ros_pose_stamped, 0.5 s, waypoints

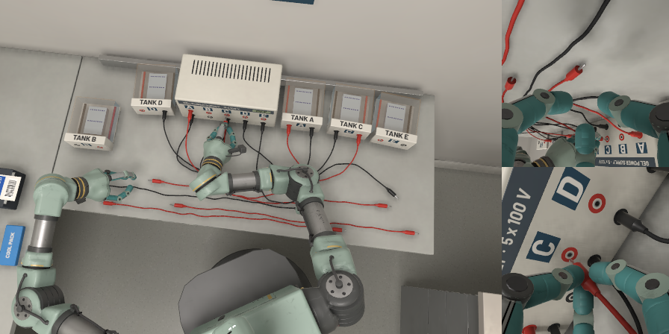R 616 -149 73, 74 -51 -44, -36 25 -90, 8, tips 0 -10 145, 12 6 146, -12 5 146. L 571 191 86, 4 -64 -77, 85 43 -31, 25, tips 0 20 147, 18 -10 146, -18 -11 147. Base. Camera 187 -58 1242, 23 -10 -97, -39 -92 0
right_pose: {position: {x: 0.6161, y: -0.1487, z: 0.0728}, orientation: {x: -0.394, y: 0.752, z: -0.469, w: 0.243}}
right_gripper: {position: 0.0077}
right_thumb: {thumb_x: 0.0000, thumb_y: -0.0100, thumb_z: 0.1452}
right_index: {index_x: 0.0116, index_y: 0.0058, index_z: 0.1465}
right_middle: {middle_x: -0.0116, middle_y: 0.0046, middle_z: 0.1460}
left_pose: {position: {x: 0.5708, y: 0.1910, z: 0.0858}, orientation: {x: 0.448, y: 0.826, z: -0.289, w: 0.182}}
left_gripper: {position: 0.0254}
left_thumb: {thumb_x: 0.0000, thumb_y: 0.0205, thumb_z: 0.1469}
left_index: {index_x: 0.0182, index_y: -0.0104, index_z: 0.1464}
left_middle: {middle_x: -0.0178, middle_y: -0.0105, middle_z: 0.1467}
base: {forward: 0.0000, left: 0.0000, turn_left: 0.000}

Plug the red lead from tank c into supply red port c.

right_pose: {position: {x: 0.6279, y: -0.1553, z: 0.0729}, orientation: {x: -0.372, y: 0.772, z: -0.466, w: 0.219}}
right_gripper: {position: 0.0000}
right_thumb: {thumb_x: 0.0000, thumb_y: -0.0058, thumb_z: 0.1431}
right_index: {index_x: 0.0001, index_y: 0.0006, index_z: 0.1403}
right_middle: {middle_x: 0.0022, middle_y: 0.0020, middle_z: 0.1389}
left_pose: {position: {x: 0.5709, y: 0.1910, z: 0.0858}, orientation: {x: 0.448, y: 0.826, z: -0.289, w: 0.182}}
left_thumb: {thumb_x: 0.0000, thumb_y: 0.0203, thumb_z: 0.1468}
left_index: {index_x: 0.0182, index_y: -0.0103, index_z: 0.1466}
left_middle: {middle_x: -0.0183, middle_y: -0.0100, middle_z: 0.1465}
base: {forward: 0.0000, left: -0.0001, turn_left: 0.000}
